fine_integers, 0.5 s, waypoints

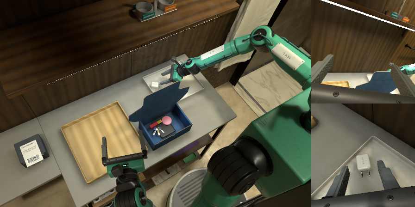R 724 19 90, 44 55 -71, 78 -62 0, 54. L 349 467 496, 93 -36 -7, -35 -93 13, 110. Base. Camera 39 606 1286, 40 -33 -85, -52 -85 9
72434,1851,9045,-23680,-11482,-9785,5398,34862,46662,49620,20651,-2531,18758,11000,0,0,0

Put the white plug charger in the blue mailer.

72903,2662,9039,-23558,-11660,-9746,5398,34825,46553,49667,20642,-2557,18777,11000,7,-1,1
